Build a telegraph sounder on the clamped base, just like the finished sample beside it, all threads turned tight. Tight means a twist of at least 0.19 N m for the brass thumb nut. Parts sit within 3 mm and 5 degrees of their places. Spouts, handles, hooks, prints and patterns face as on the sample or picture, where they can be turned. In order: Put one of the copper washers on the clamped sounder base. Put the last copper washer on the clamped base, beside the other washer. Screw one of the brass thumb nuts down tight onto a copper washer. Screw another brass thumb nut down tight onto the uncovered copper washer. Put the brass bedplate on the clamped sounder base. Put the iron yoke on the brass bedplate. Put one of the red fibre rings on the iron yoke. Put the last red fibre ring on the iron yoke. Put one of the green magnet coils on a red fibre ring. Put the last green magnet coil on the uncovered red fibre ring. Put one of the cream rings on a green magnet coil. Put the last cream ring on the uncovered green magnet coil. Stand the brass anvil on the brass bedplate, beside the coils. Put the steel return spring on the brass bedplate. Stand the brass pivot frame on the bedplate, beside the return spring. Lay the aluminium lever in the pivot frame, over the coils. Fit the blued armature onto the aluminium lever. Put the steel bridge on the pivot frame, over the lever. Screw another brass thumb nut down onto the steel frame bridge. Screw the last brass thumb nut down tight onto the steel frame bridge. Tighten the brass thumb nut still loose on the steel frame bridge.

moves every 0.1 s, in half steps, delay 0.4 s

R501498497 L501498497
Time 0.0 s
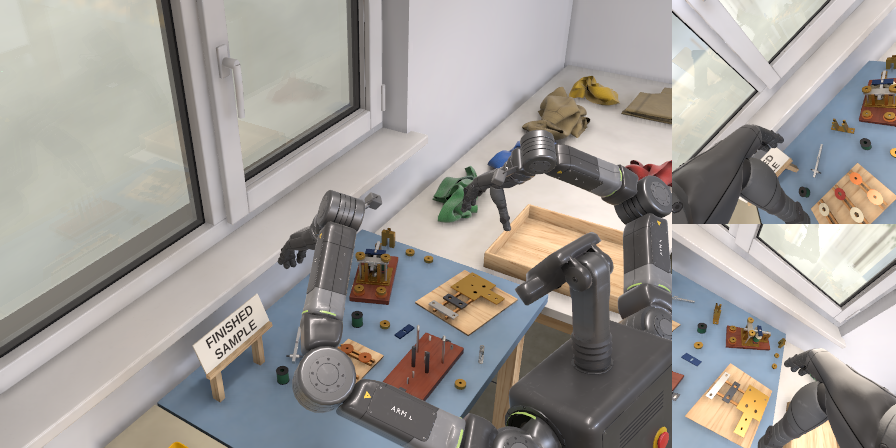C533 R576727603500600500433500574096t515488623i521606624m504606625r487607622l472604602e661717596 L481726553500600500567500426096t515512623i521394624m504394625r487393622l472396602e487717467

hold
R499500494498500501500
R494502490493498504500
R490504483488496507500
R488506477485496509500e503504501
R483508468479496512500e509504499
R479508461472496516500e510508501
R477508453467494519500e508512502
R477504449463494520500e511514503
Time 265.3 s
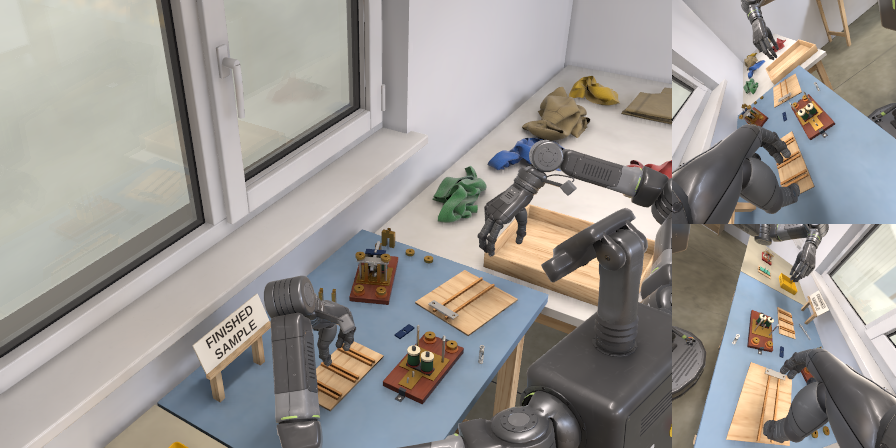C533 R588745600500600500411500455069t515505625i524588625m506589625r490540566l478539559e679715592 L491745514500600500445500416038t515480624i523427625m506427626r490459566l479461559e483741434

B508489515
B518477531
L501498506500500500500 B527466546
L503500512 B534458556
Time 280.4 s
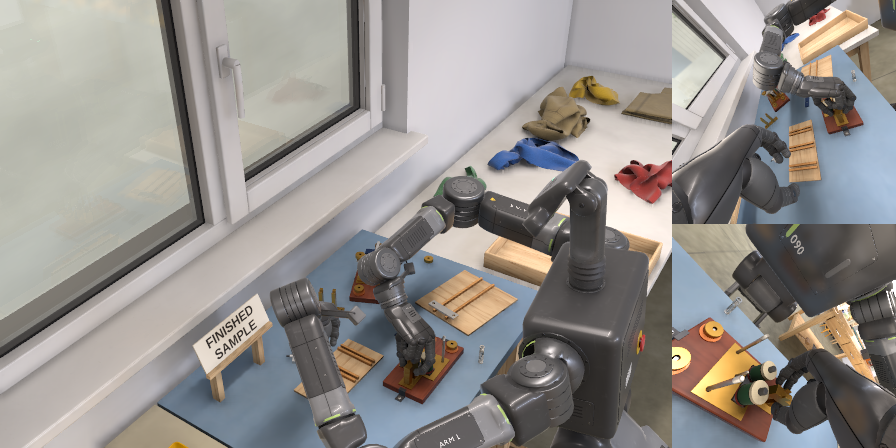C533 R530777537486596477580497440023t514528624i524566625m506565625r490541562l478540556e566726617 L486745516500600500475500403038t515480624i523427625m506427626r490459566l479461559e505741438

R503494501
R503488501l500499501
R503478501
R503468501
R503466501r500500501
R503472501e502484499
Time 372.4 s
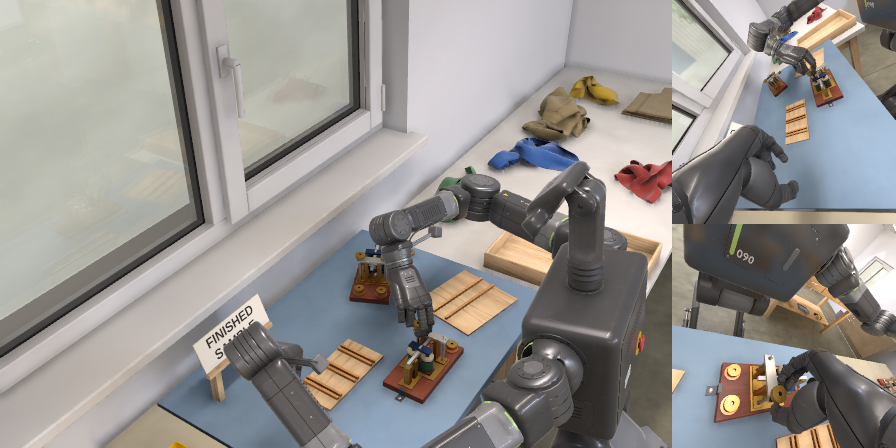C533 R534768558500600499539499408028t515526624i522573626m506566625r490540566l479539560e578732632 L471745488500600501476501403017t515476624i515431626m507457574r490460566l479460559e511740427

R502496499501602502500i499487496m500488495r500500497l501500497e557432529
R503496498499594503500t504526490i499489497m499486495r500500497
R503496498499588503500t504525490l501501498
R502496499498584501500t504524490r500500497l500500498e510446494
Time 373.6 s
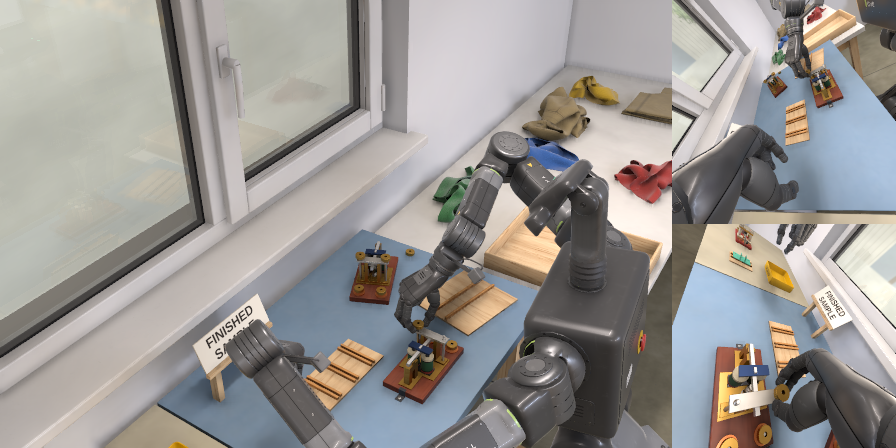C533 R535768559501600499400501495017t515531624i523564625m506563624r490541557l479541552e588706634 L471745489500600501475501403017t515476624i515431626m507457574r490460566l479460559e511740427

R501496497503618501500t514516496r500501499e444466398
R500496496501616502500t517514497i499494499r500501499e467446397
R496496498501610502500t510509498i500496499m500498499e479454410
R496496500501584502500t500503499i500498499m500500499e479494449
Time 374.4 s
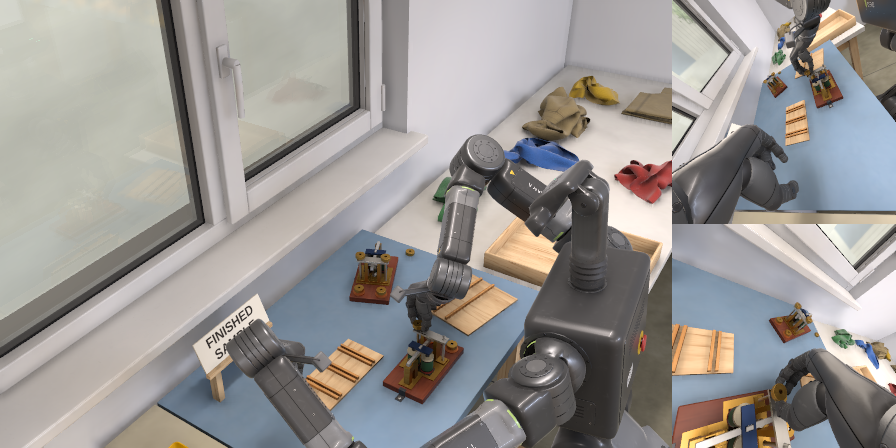C533 R536768559501600500488500599014t510533623i524565625m506559624r490543556l478542551e567692600 L472745488500600501475501403017t515476624i515431626m507457574r490460566l479460559e511740427

Rt504495501i500505501m500506500r500499502l500499501
Rt508494501i500503500m500508500r500501504l500499504
R503498501t508494501m500507501r500500504l500499503
R503498501498496501500t505497501m500503501r500499503l501499505
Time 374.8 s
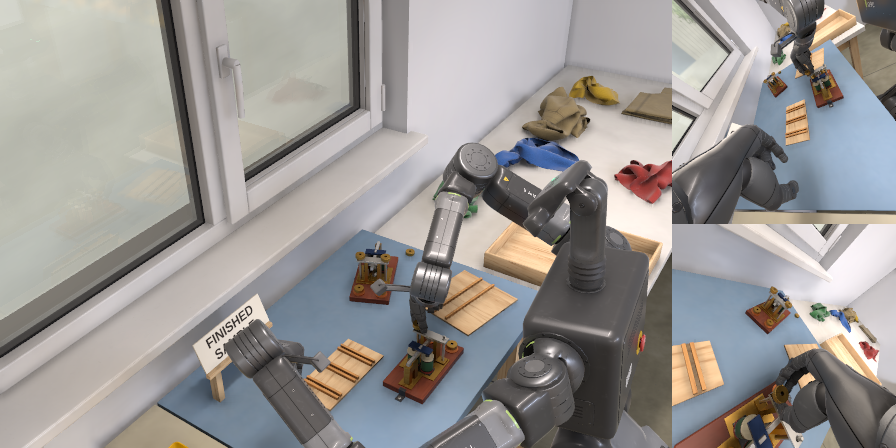C533 R535768559500600500505500600018t505531622i524565625m506562624r490542556l478542551e566695599 L471745488500600501475501403017t515476624i515431626m507457574r490460566l479460559e511740427

R504498500498482501500m500500501r500497504e505492501
R503498501500460500500i500501501l501499504e517472501
R504498502500428500500t501500500r500500502
R504496502500400500500r500500502
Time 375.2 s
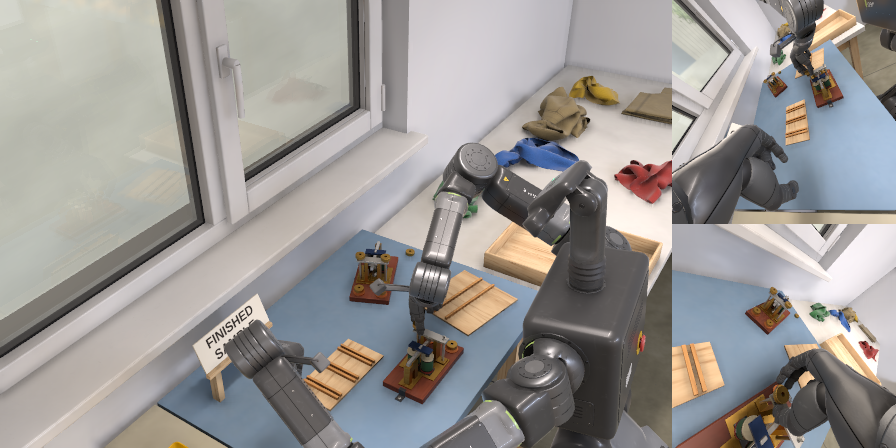C533 R535768559500600500505500600030t513524624i524569625m506570624r490541560l478540554e566695600 L471745488500600501475501403017t515476624i515431626m507457574r490460566l479460559e511740427

R504498502500386500500l500500501
R503498501500384500500r500501501
R503498501500386500500r500501501
R503500501498388501500e567532597
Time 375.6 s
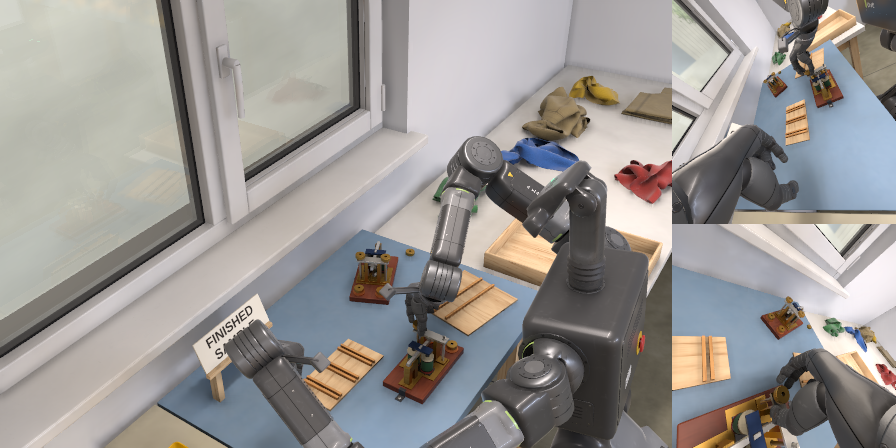C533 R535768559501600500468500595031t515524624i524570626m506570625r490539564l479539559e571691605 L471745488500600501475501403017t515476624i515431626m507457574r490460566l479460559e511740427

R503500501498388501500
R503500501500390500500
R503500501500402500500e557540561
R501498502498412501500
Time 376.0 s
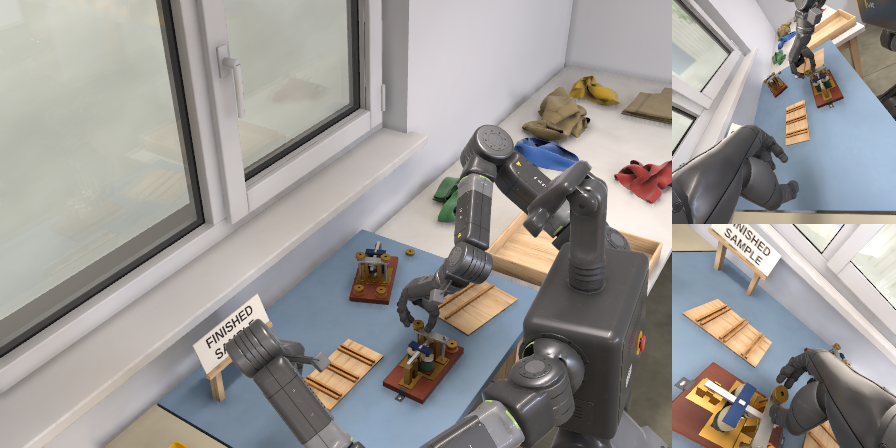C533 R535768559501600500408501540031t515524624i524570626m506570625r490540565l479539560e582696624 L471745489500600501475501403017t515476624i515431626m507457574r490460566l479460559e511740427

R501498502497418499500
R501498502497420499500
R500496500498420501500e496560516
R501498502500420500500e477594512
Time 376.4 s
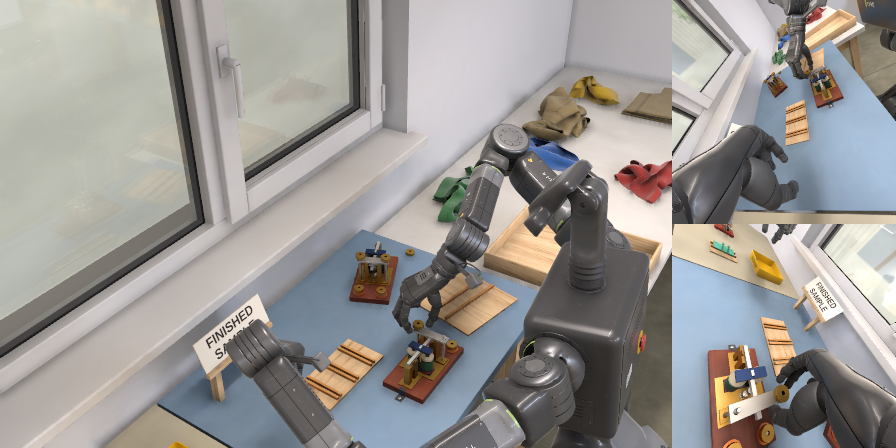C533 R535768559500600501406501466031t515524624i524570626m506570625r490540566l479539560e595704637 L471745489500600501475501403017t515476624i515431626m507457574r490460566l479460559e511739427

R503500501500412500500e462618502
R504500502500402500500e448602482
R503500501500392500500
R502498499500390500500t500501500i500496499m500498500
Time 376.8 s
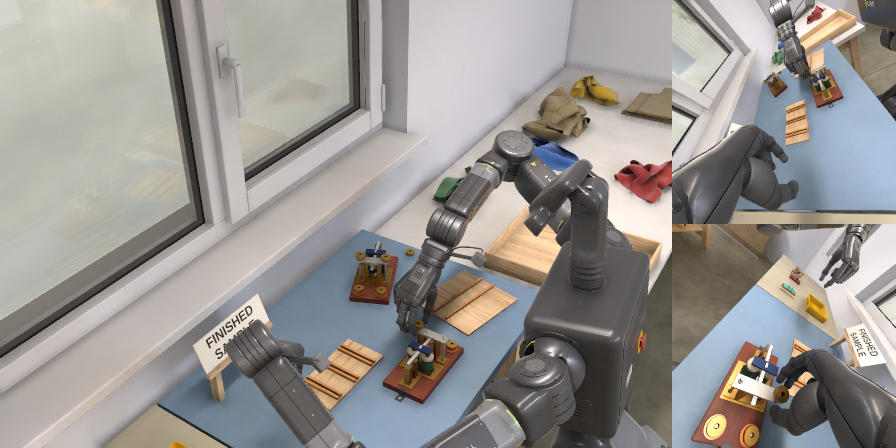C533 R535768559500600500439500420031t515524624i524570626m506570625r490540566l479539560e594717641 L471745488500600501475501403017t515476624i515431626m507457574r490460566l479460559e511740427

R502496499498412501500t500504500i500494499m500495500
R505498501500442500500i500498499
R509500507503484501500t500504500m500495500
R510500508503522501500t500502499i501496499m500499499e515488514
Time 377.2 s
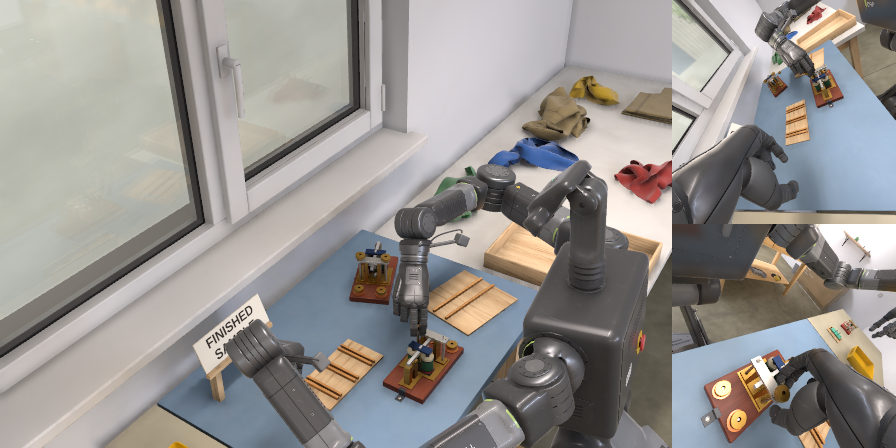C533 R535768559501600500506500400031t515524624i524570626m506570625r490540566l479539560e582733635 L471745489500600501475501403017t515476624i515431626m507457574r490460566l479460559e511740427

R510500508503564501500t501511497i501491498m500496498r500500498l500500498e541482534
R508500505503594501500t502521493i500486497m500492496r500500497e564474548
R504500502501604502500t503527490i499482495m500489495r500500497l501500497e562468542
R504498500500602500500i499486496m499488494r500500497e556446532
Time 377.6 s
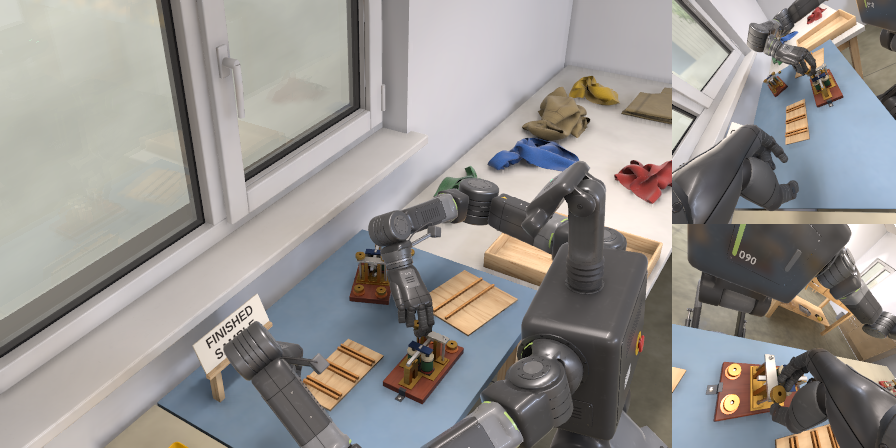C533 R534768558500600499536499407026t515527624i522572625m506564625r490540566l479539560e579733633 L471745488500600501475501403017t515476624i515431626m507457574r490460566l479460559e511740427

R504498500500598500500t504525490i499489497m499486494r500500497l501501497
R504496500501592502500r500500497
R503496498499588503500t504524491i499491498m500487495r500500497l500500498
R503498498499586503500t503522492m500488495r500501497l500500498e497444488
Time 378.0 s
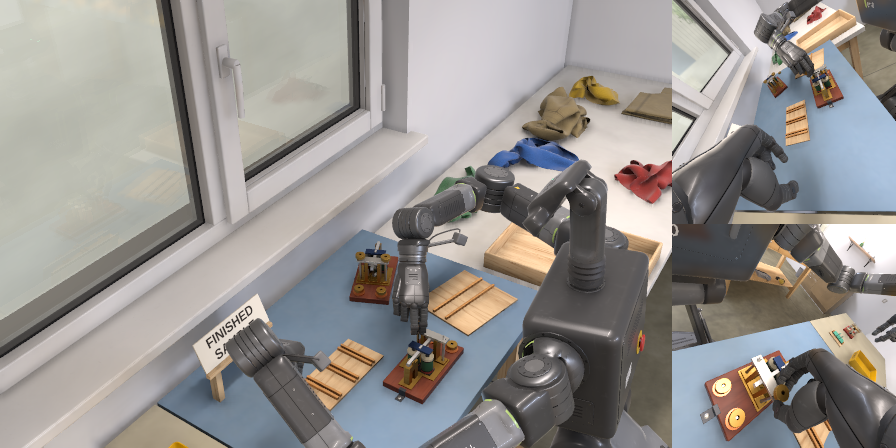C533 R535768559500600500473500404017t514532623i523564624m506563624r490540563l479539557e591727641 L471745489500600501475501403017t515476624i515431626m507457574r490460566l479460559e511740427

R503498498499586503500t503520493i499493498m500489496l500500498
R503496498499586503500t503518494i498494498m500490496l500501498e466450467
R502496499501594502500t503516495i498495499m500491497r499501499
R502498499501606502500t502514496i499496499m500492497l500501499
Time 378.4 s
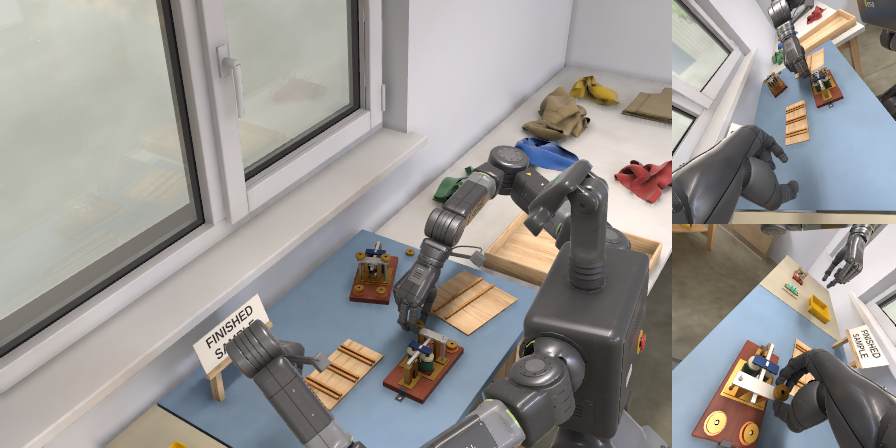C533 R535768559501600500420501440016t515532623i524564625m506562624r491540559l479540554e594716641 L471745488500600501475501403017t515476624i515431626m507457574r490460566l479460559e511740427

R502498499501612502500r499501499l500501499e419460415
R502498499499616503500i500496499m500493497r500501499
R500498500502616503500t502514496r500502499e430466402
R501498502502616503500i499497499e449450398
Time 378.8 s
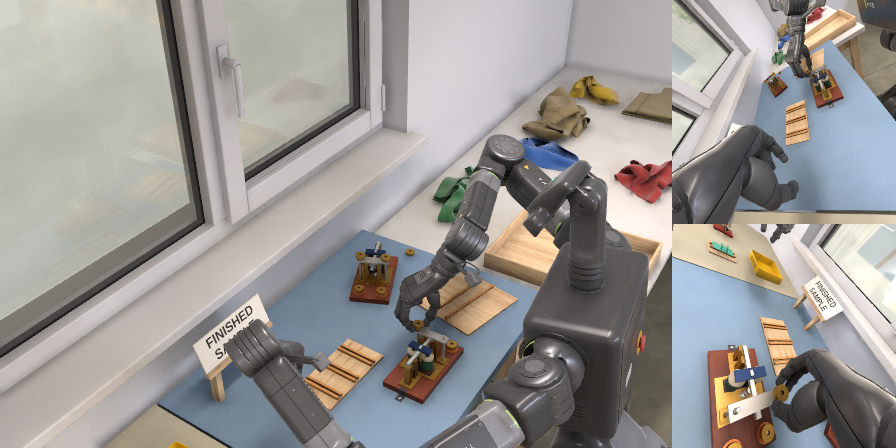C533 R535768559501600500401501510017t515531623i523564625m506562624r490541557l478541552e584707632 L471745488500600501475501403017t515476624i515431626m507457574r490460566l479460559e511740427

R501498502503616501500e467434394
R501498502501614502500t502511497i499498499m499494498e481440405
R501496502502592503500t500504499i500499500m500498499e479482438
R500496504502558503500t499499500i501500500m501500500e477526481
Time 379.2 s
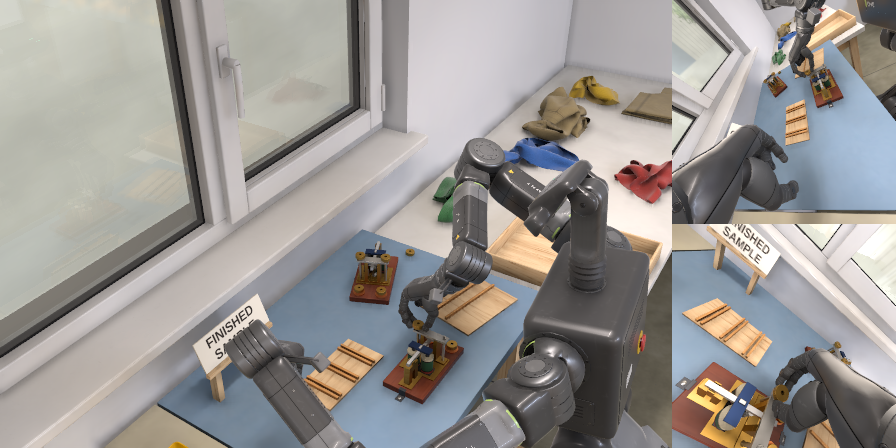C533 R535768559501600499432501573018t514531623i524564625m507563624r490543556l478542551e570699612 L471745488500600501475501403017t515476624i515431626m507457574r490460566l479460559e511740427

R500498504501516502500t499498500i501500500m500501500e490516499
R502498503501478502500t500498500i500501500m500501500
R504498502501436502500t501499500i500503500m500502500
R503498501500404500500t501498500i500503500m500503500
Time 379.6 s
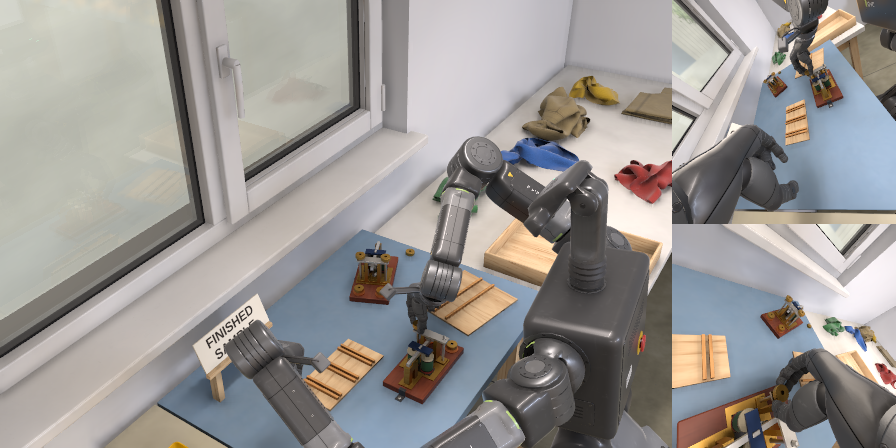C533 R535768558501600500496500600019t514531624i523565625m506564625r490543556l478542551e566695600 L471745488500600501475501403017t515476624i515431626m507457574r490460566l479460559e511740427

R503498501500388500500e540496567
R503498501498386501500
R504498502500384500500t500498500m500502500r500499502l500499501e560514590
R503498501500386500500t500499500r500498502l500499502
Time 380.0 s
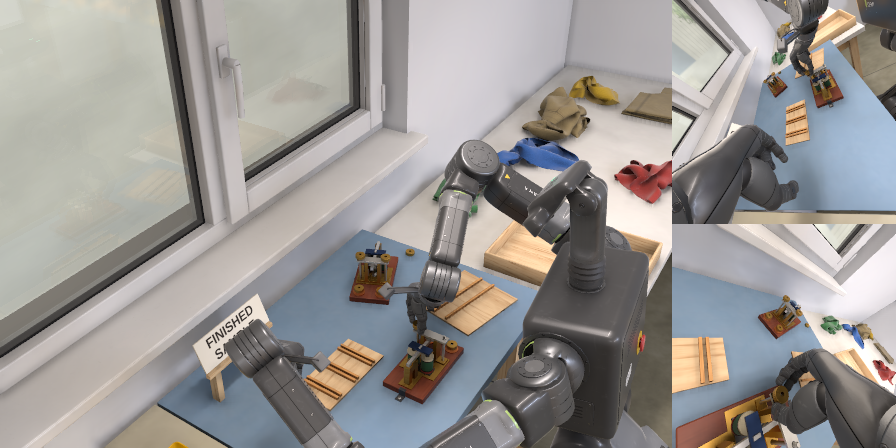C533 R535768559500600500471500596024t514527624i524567625m507565625r490543556l478542551e569694606 L471745488500600501475501403017t515476624i515431626m507457574r490460566l479460559e511740427

R503500501500388500500t500499500r500498503l500499504e574534593
R503500501500390500500i500501500m500501500r500497504
R503498501498398501500r500499506
R503498501497410499500l501500502
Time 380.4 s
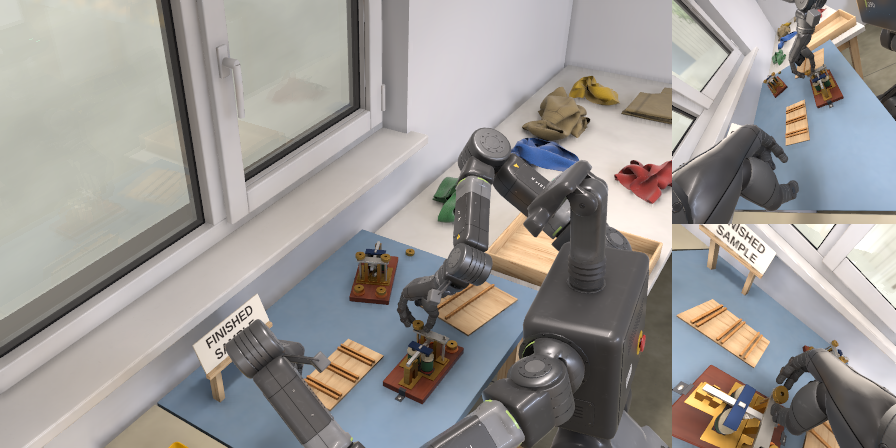C533 R535768559500600500410500543028t514525624i524568625m507568625r490542557l478541552e581697624 L471745489500600501475501403017t515476624i515431626m507457574r490460566l479460559e511740427

R503498501497418499500t501499500r500501503
R500498500498420501500r500500502l500500502
R500498500498422501500t500499501r500500502
R501498502500422500500l500500502e484580512
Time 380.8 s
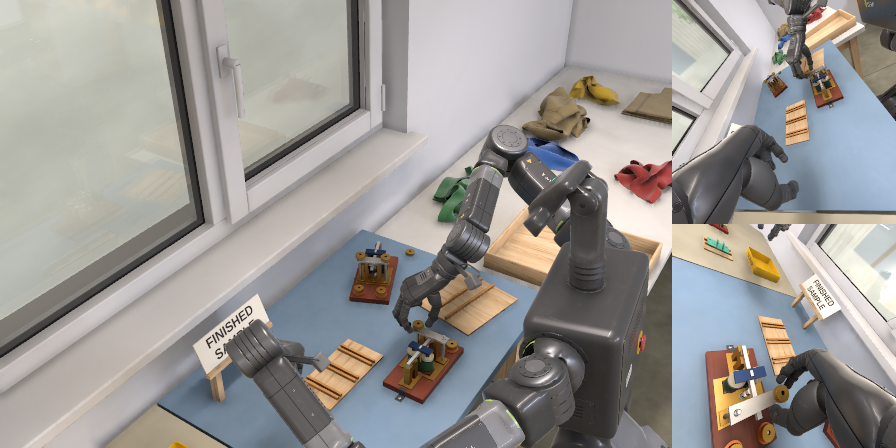C533 R535768559500600501405500469029t514525624i524569625m507569625r490540563l478540555e594705638 L471745489500600501475501403017t515476624i515431626m507457574r490460566l479460559e511740427

R501498502500414500500e464612503
R504500502500404500500
R504500502500394500500l501499501
R503498501500390500500t500502500
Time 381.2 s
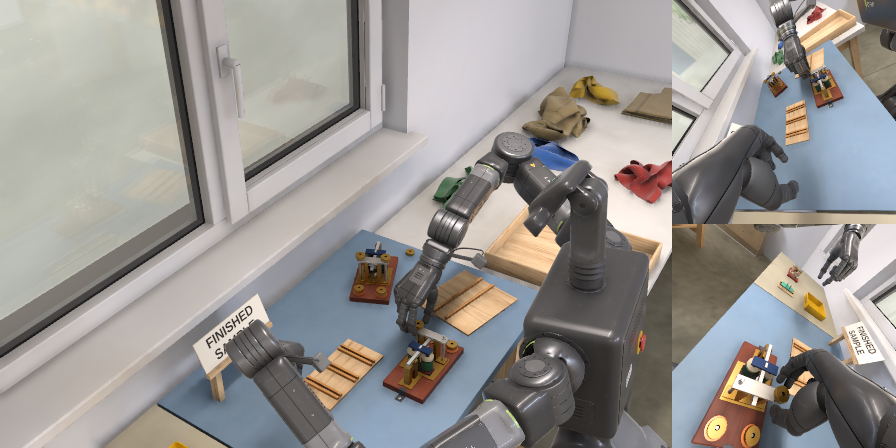C533 R535768559500600500437500422031t515524624i524569625m507569625r490540565l478540557e595716641 L471745488500600501475501403017t515476624i515431626m507457574r490460566l479460559e511740427

R502498499500406500500t500506500i500496501m500496501
R502498499498434501500t500506500i500501501
R503500501500464500500t500505500i500502500m500495500
R504500502t500504499i499497499m500499499
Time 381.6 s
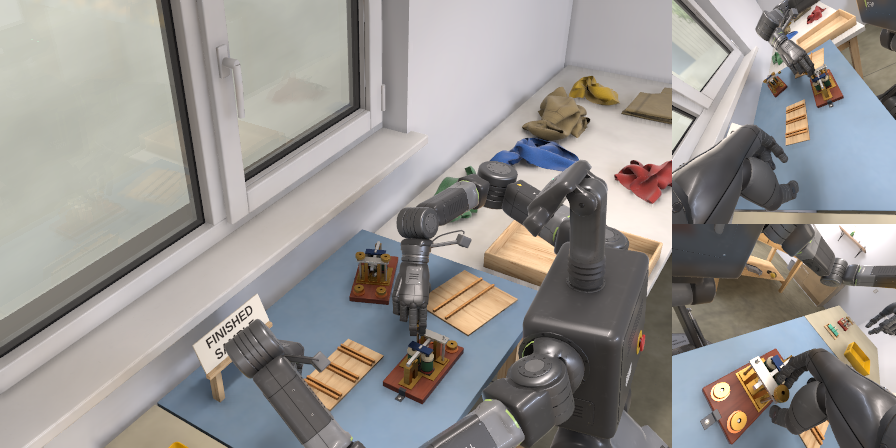C533 R535768559500600500502500400031t515524625i524570625m507569625r490540566l479540559e583731636 L471745489500600501475501403017t515476624i515431626m507457574r490460566l479460559e511740427

Rt501511497i499492499m499496498r500500498l500500498
Rt502518494i499489498m499494497r500500497
Rt502519494i499492498m499492497r500500497l501500497
Ri499492498m500491497r500500497
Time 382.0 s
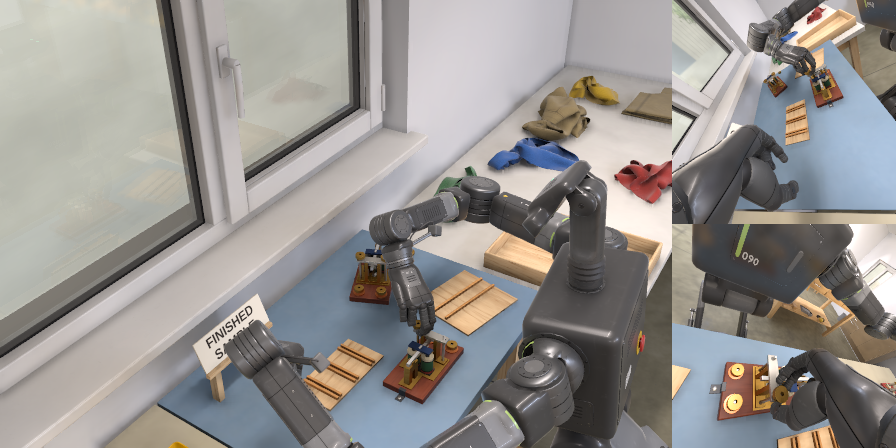C533 R535768559501600500543499410023t515529625i524569625m507565625r490540566l479539559e577733631 L471745488500600501475501403017t515476624i515431626m507457574r490460566l479460559e511740427

Rt500517494i499493498m500492497r500500497l501501498
R503498498501512502500t500516495i499494498r500500497l500500498
R503498498501528502500t500514496i499495499m500494498r500500497l500500498
R503498501499560503500l500500498e541488534
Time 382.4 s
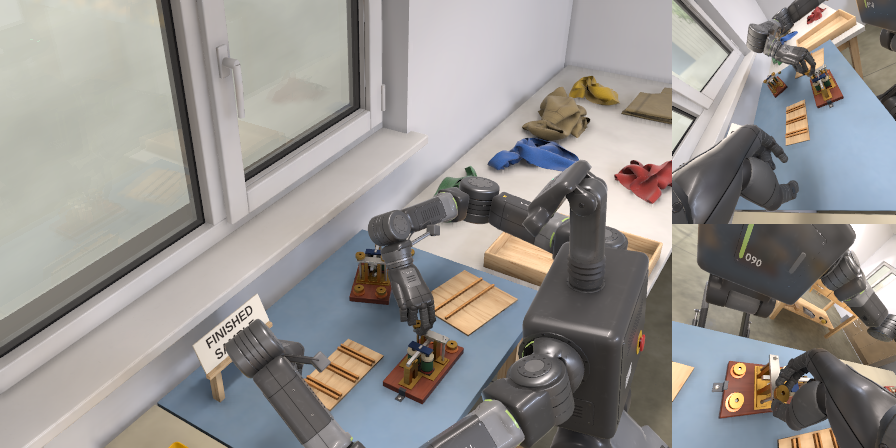C533 R535768559501600500542500409018t516531624i523563625m506564625r490540562l479539556e577733631 L471745489500600501475501403017t515476624i515431626m507457574r490460566l479460559e511740427

R503498501501592502500t501513496i500497499m500495498r500501497l500501498
R503500501500606500500t501512497m500496499l500501498
R502500499498602501500t502510497i499498499e557450534
R500498500498596501500r499501499l500501499
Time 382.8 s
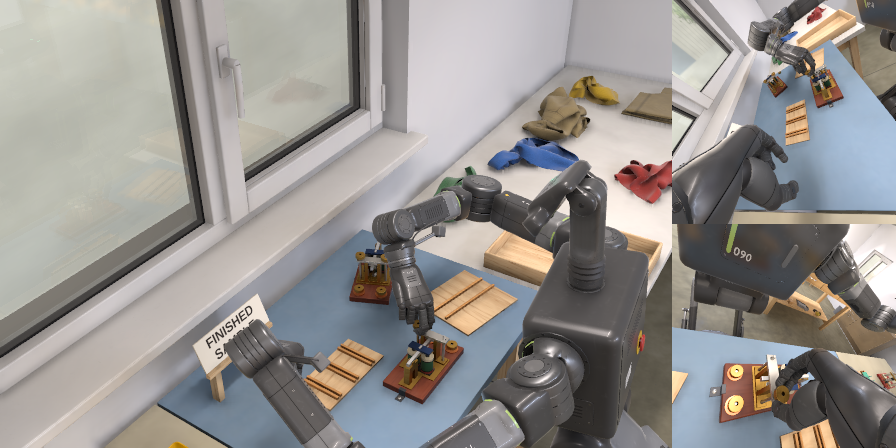C533 R535768559500600501513501401018t514531624i523563625m506564625r490540559l479540553e581732634 L471745488500600501475501403017t515476624i515431626m507457574r490460566l479460559e511740427

R501498502499590503500t503509498
R503498501498588501500t502510497r500501499
R502498499498586501500t502512497i500496499m500495498r500502499e502438487
R500498500500584500500i500495499
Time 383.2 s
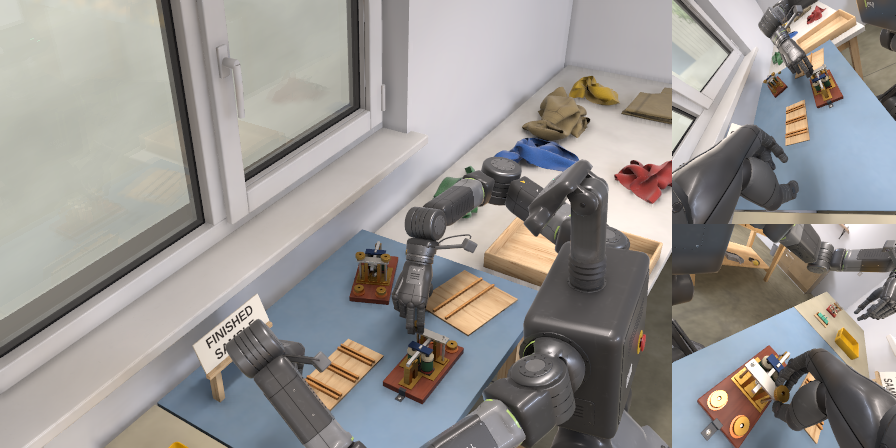C533 R535768559501600501452501412018t514531624i523563625m506564625r490541557l478541552e593723642 L471745488500600501475501403017t515476624i515431626m507457574r490460566l479460559e511740427

R501498502500584500500t502513497i499495499m500494498
R501498502500594500500t502512497
R501498502500604500500t502510497i499496499m500495498e432454433
R500498500501612502500t502509497i499496499m500496498
